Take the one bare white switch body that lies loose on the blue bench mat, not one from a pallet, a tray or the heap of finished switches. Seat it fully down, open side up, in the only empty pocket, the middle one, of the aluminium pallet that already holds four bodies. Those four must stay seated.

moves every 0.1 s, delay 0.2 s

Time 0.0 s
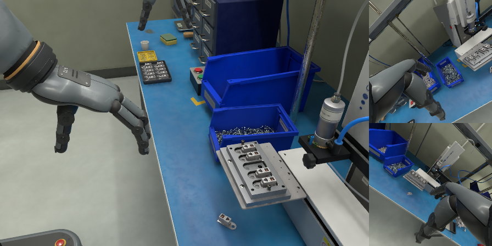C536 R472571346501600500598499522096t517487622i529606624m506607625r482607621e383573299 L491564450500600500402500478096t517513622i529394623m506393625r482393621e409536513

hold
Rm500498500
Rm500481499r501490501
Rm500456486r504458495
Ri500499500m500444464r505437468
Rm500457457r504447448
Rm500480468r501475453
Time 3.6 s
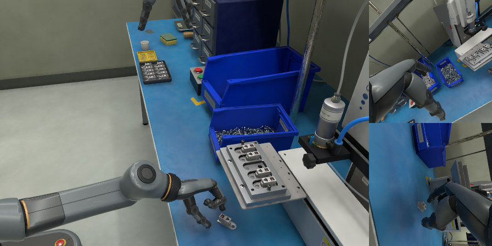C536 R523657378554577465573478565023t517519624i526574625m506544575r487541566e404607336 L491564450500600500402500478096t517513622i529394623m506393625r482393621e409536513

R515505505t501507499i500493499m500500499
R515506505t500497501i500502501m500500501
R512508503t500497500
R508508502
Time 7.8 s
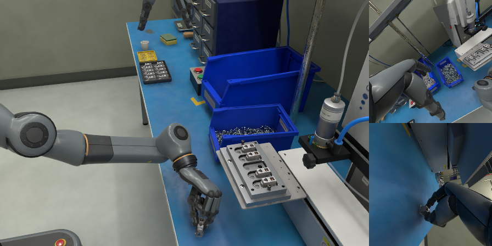C536 R514662375486576437587479455003t515531623i524556625m506545563r486543556e421599383 L491564450500600500402500478096t517513622i529394623m506393625r482393621e408536513

Rt500499500i500502500
Rt500499500i500502500
Rt500498500i500503500
Rt501491500i501511500m500499504r500499504
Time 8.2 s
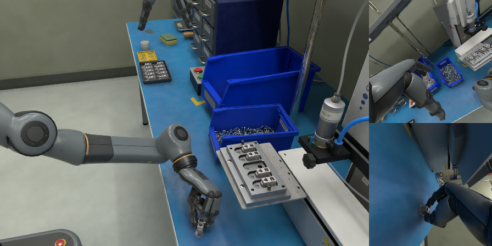C536 R514662375486576437587479455006t515529624i524558625m506545563r486543556e421599384 L491564450500600500402500478096t517513622i529394623m506393625r482393621e408536513

Rt501487500i501515500m500500506r500498506
R499498500501499500500t501485500i502518500m500501507r500497507
R499496500502497500500t501491500m500500506r500499506
R499493499504492500500t501496500m500499505r500500504
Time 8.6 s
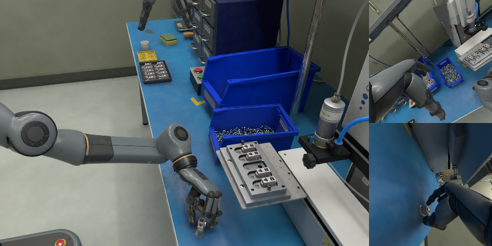C536 R514662376486577437587479455025t516517624i526572625m506545569r487540562e421600383 L491564450500600500402500478096t517513622i529394623m506393625r482393621e408536513

R499491498507485500500m500499504
R498492498510476501500r500500502
R497493497513470502500r500500501
R498494495516464503500
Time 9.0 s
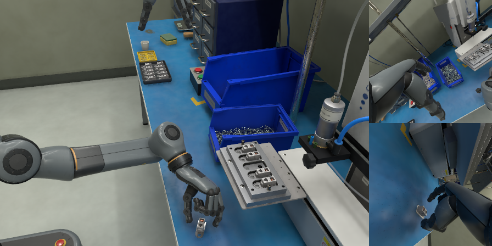C536 R514659376499583444595483474032t517513624i526579625m506544574r487540566e412610368 L491564450499600500402499478096t517513622i529394623m506393625r482393621e408536513

R499495495518459505500
R500497496518458507500e482500458
R501498496516460509500e496495475
R503499496514461511500e510491490
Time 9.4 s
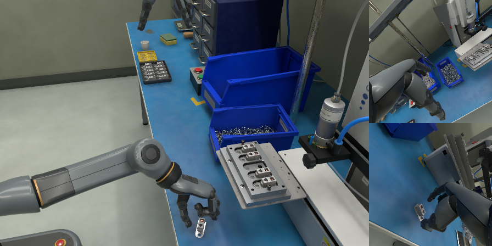C536 R514658374517594471596491528032t517513624i526579625m506544575r487540567e400614348 L491564450500600500402500478096t517513622i529394623m506393625r482393621e409536513

R505499498513460513500e527485500
R504500501513461514500e540476502
R503499501511470511500
R503498500508480507500
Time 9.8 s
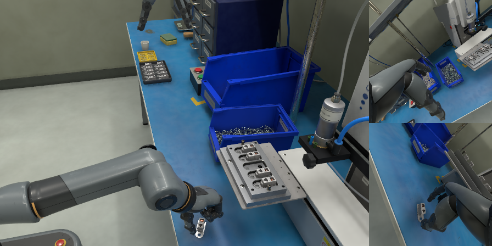C536 R515659374508600497565497576032t517513624i526579625m506544575r487540567e409607346 L491564450500600500402500478096t517513622i529394623m506393625r482393621e408536513

R501498500504490504500
hold
hold
hold
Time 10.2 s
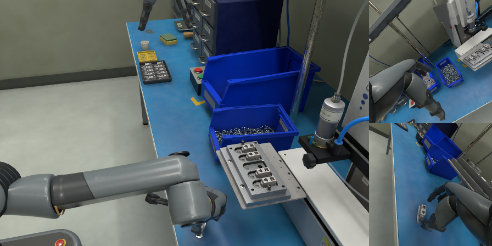C536 R515658374502600505550495587032t517513624i526579625m506544575r487540567e417601346 L491564450500600500402500478096t517513622i529394623m506393625r482393621e408536513

R500503502500497500500t500503500i500497500
R499506504500495500500
R499508505500495500500t500509499i499492499m500500498r500500498
R499509505500496500500t500501500i500498500m500500501r500500501
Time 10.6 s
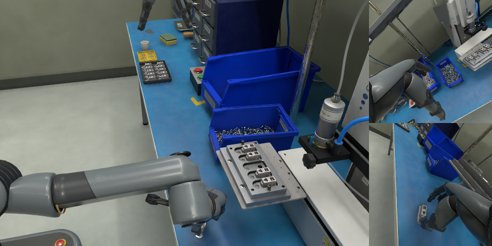C536 R515660375501600505546495589028t517515624i526577625m506544575r487540567e418601347 L491564450500600500402500478096t517513622i529394623m506393625r482393621e408536513

R500508503i500501500m500500501r500500501
R500507501t500498500r500500501
Rt500499500
hold
